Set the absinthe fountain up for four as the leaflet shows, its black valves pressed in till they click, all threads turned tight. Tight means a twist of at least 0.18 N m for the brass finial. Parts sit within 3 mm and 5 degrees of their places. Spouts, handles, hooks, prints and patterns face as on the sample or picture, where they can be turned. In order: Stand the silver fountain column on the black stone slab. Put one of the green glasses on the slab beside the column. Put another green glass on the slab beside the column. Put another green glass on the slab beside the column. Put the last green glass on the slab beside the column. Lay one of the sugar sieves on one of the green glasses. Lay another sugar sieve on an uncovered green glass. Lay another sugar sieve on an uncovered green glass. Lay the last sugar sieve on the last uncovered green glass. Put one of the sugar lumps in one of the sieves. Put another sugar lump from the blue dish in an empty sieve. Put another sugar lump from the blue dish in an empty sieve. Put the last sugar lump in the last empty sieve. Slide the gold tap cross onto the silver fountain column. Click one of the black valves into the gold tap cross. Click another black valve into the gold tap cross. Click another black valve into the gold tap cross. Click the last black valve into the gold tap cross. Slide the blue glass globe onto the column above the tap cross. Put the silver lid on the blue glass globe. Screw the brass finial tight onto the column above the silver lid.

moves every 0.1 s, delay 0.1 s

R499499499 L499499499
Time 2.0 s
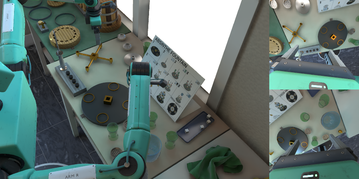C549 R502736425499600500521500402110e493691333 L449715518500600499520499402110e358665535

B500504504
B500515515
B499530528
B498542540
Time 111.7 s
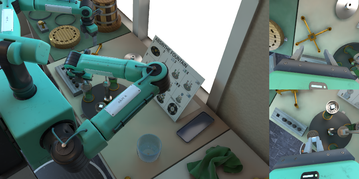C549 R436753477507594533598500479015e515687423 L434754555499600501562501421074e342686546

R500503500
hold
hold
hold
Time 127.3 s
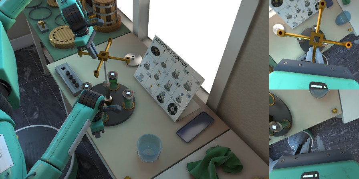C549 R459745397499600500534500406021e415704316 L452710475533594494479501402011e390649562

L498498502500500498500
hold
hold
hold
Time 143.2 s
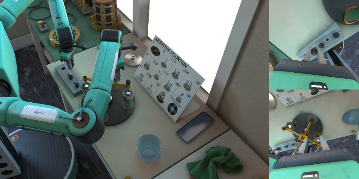C549 R473726460503600501546500411041e457689371 L410769520500600500473500404022e374678598

R455478479500505499500e488487478 L531482504
R453481482501505499500 L531482503
R451486486501505498500 L531482502
R450498495500505498500 L531482500e510494490
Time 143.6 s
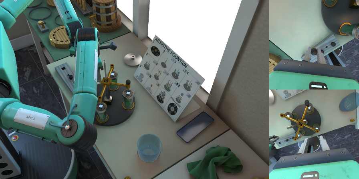C549 R454717452507600502539499408041e452684361 L424762521500600500473500404022e376675596

R451510507500504499500 L530482498e512493487
R458520519501504499500 L530482495e513495487
R466529527501505498500 L529482493e515496485
R474534532501505498500 L528481490e516495483
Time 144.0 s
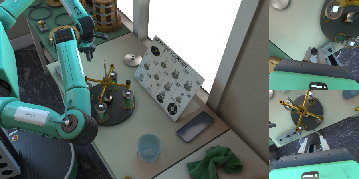C549 R435723456510599503533499406041e452681364 L438754519500600501473500404022e381672591

R480536534501505498500 L527481487e517496481
R485538534501505498500 L526481484e517496480
R487538534501505498500 L525481483e517496479
R488538535501505498500 L524481481e517496477
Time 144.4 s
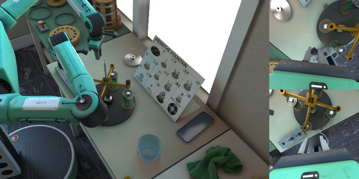C549 R427737468514599502526499403041e459683383 L449747515500600501473501404022e388670583

R488538535502504498500 L523482480e517497476
R489538534502504498500 L522483479e517499476
R490538534501505498500 L522484480e516499476
R490538532501504498500 L520489482e514500478
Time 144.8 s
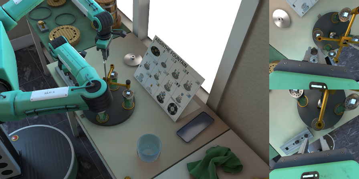C549 R421756485517599502518499402041e462690405 L461738505500600501473501404022e395668573

R490535528 L516494486
R493529518501500499500 L509501491
R497521509 L503506495
R498511503 L501505498
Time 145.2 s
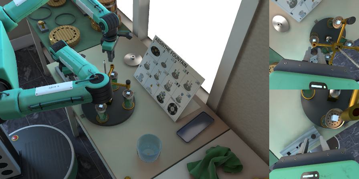C549 R418771496519598503516500401041e461699420 L467737500500600501473501404022e400668565

hold
hold
L498499500
R500500500 L498500500
R500504500 L499504500
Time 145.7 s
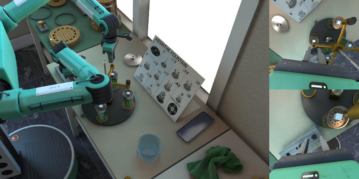C549 R418773496519598503516500401041e461701421 L467738500500600501473501404022e401669565

R500509501 L499507500
R499514501 L499508500
R499516500 L499507500
R499515499 L499506500
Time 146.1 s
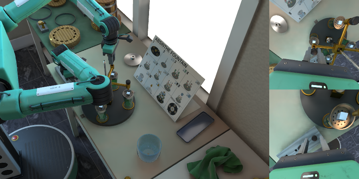C549 R418778497519598503516500401041e461703422 L467742500500600501473501404022e401671565

R499514499 L499505500
R499511500 L499505500497500500500
R499508500 L499506501494500501500
L499507502492500502500
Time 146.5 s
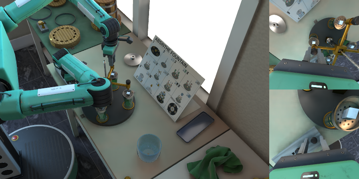C549 R418783496519598503516500401041e461707423 L467744500500600498473498404022e402673566

L499507502493500502500
L500507503495500501500e499509507
L500509503496500501500
L499511501497500501500
